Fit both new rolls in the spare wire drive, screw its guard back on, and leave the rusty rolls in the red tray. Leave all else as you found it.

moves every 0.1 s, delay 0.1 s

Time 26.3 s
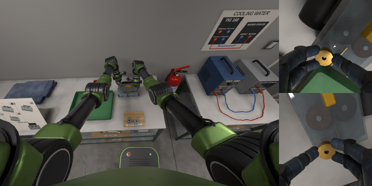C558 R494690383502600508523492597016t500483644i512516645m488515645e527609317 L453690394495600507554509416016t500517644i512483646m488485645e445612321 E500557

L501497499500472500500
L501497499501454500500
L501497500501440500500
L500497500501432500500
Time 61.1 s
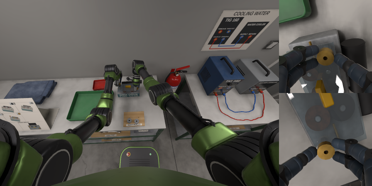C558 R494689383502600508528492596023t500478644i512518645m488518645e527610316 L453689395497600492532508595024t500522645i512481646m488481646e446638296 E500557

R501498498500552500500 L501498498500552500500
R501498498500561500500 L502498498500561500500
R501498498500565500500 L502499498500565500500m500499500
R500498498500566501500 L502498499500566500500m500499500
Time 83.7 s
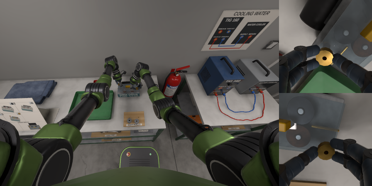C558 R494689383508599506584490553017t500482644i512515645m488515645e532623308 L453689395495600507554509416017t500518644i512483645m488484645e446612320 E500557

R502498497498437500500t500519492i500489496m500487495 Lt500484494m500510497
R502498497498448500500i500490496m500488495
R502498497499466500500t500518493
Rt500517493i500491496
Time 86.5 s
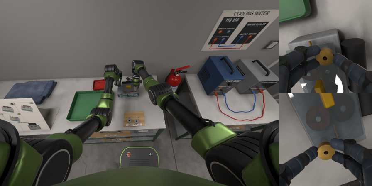C558 R494689383502600509523491597017t500481644i512515645m488515645e526609316 L453689395498600492527508596018t500519644i512484645m488484645e446638296 E500557

Rt500509497i500495498m500494497 Lt500493498i500505499m500504499
R501498498500501500500t500499500i500499500m500499500 L499498498500501501500t500501500i500501500m500501500
R501498498500503500500t500499500i500501500m500501500 L499498498500503501500t500501500i500499500m500499500
R501497497500509500500t500498500i500503500m500503500 L500497498500508501500t500502500i500497500m500497500
R501497497500525500500i500503500 L500497498500525500500t500502500i500497500m500497500
R501497498500544500500 L501497498499543500500
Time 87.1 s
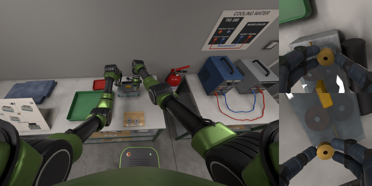C558 R494689383503600508528491596022t500478645i512517645m488518645e527611315 L453688395497600492532509594023t500522645i512482646m488482646e446638296 E500557

R501498498501557500500 L501498498499557500500
R500498498500564501500 L502498499500564500500t500500499
R500499498500565501500t500500499 L502499499500566499500t500499499
R500499498500566501500 L502498499500567499500
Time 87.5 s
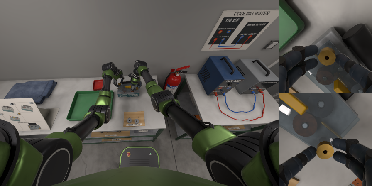C558 R494689383508600506579490561024t500478645i512519645m488519645e532623308 L453688395491599494581510558026t500524645i512480646m488481646e444633302 E500557

R500499498501566501500 L501498498500566499500
R500499498501566501500 L500498498500566499500
R500499499501566501500 L501499498500566499500t500500501i500498500m500498500
R501500499501566501500 L501499498499566499500m500497500
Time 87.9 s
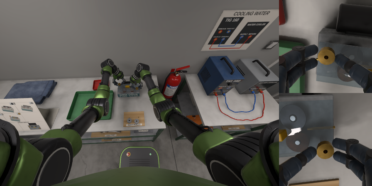C558 R494689383510600499599490491024t500478644i512519645m488519645e535633299 L453688395490599502599510487026t500523644i512480646m488481646e443625310 E500557

R501501499501566501500 L501500498499566500500m500498500
R500501499501563501500 L501499498499563500500i500499500m500498500
R500500500501546501500t500500501 L501499497499546499500i500499500
L502498497499526499500
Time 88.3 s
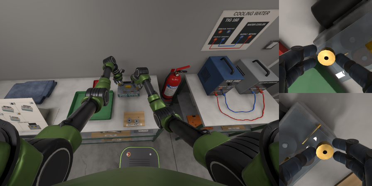C558 R495689383507600493568490428024t500477644i512519645m488519645e534637293 L452689395493600508565510425028t500523645i512478646m488478646e445614319 E500557

Rm500501500 Lt500501500
Ri500502501m500503501 Li500499500
hold
Rt500499500i500503501m500503501 Lm500499500
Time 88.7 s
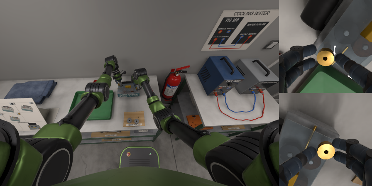C558 R494689384505600493557491419026t500477645i512520645m488521646e534637292 L453689395495600507554509416030t500524645i512477646m488478646e445612321 E500557

Rt500503501i500498501m500497501 Lt500496500i500504500m500504500
Ri500497501
Rt500504500m500496500 Lt500496500
Rt500507497i500496498m500495498 L500498497t500497499m500501500
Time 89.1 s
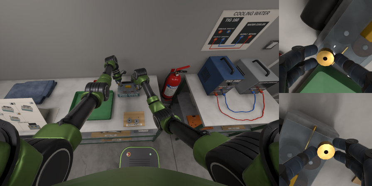C558 R494689384505600493557491419022t500479646i512518647m488519647e534637292 L453689395495600507554509416023t500521645i512481646m488481646e445611321 E500557

R501499498500488500500t500511495i500493497m500492497 Lt500488496i500508498m500508498
R500499497500466499500t500508497i500495498m500494498 Lt500479490i500515494m500515494
R500499497500446499500t500512496i500493498m500492497 Lt500478490i500516494m500515494
R500498497500433500500t500517493i500489496m500489496 Lm500514495
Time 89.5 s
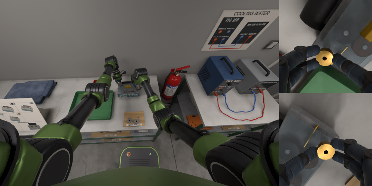C558 R494689383508600494578490438018t500481645i512516645m488516646e535636294 L453689394495600507554508416017t500518644i512484645m488484645e446612320 E500557

R500498497500428501500t500518493 Lt500481492
R501498497499426501500m500489496 Li500514495m500513495
R501498497499426501500
R501498497499426501500 Lt500482493m500512496
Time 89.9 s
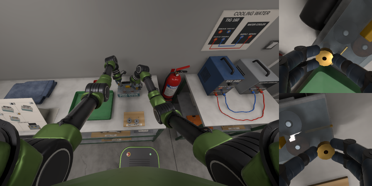C558 R494689383511599502598489514017t500481644i512516645m488515645e534630302 L453689394495600507554509416017t500518644i512484645m488484645e446612320 E500557

R501498498498426501500t500517494m500490497 Li500513495
R502498498498426501500 Lt500483493
R502497497498432501500 Li500512496m500511496
R502497497499441501500t500515494i500491497 Lt500484494
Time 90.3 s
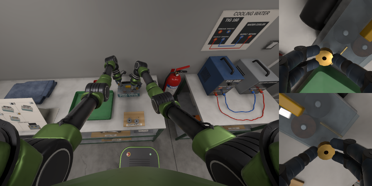C558 R494689383506600508558490581017t500481644i512515645m488516646e530618312 L453689395495600507554509416017t500518644i512483645m488484645e446612321 E500557

R501498497499457500500m500491497
R501498497499474500500t500514495i500492498 Lt500485494m500510496
Rm500491497 Li500511496
Rt500513496
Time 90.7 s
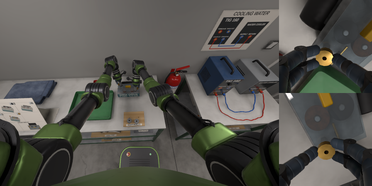C558 R494689383502600509524491597017t500482644i512516646m488516646e527610316 L453689395495600507554509416017t500518644i512484646m488484645e445612320 E500557

R501498498t500512496m500492497 Lt500486495m500509497
Rt500511496i500492497
Ri500493497m500493497
Rt500510497i500494498 Li500510497
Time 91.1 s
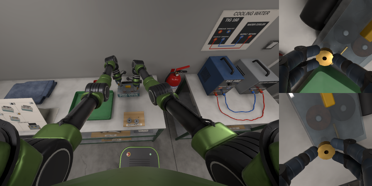C558 R494689383502600508522491597018t500481645i512516646m488516646e527609316 L453689395495600507554509416017t500518644i512484646m488484645e445612320 E500557

Rm500493498 L500498498500493501500
Rt500511496i500493498 L501498498500480501500
L501498499501463500500
L500498499501447500500t500487495i500509496m500508497
L500498499501435500500t500488496i500508497
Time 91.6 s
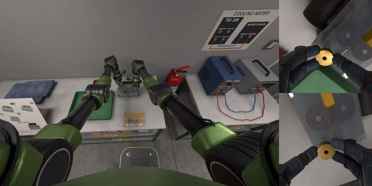C558 R494689383502600508523491597018t500481645i512516646m488516646e526609316 L453689395493600506573509432017t500518644i512484646m488484646e444618316 E500557

L500498499500429500500
Rt500510497i500494498 L500498499501427499500
L500498499501426499500
L500498499501426499500
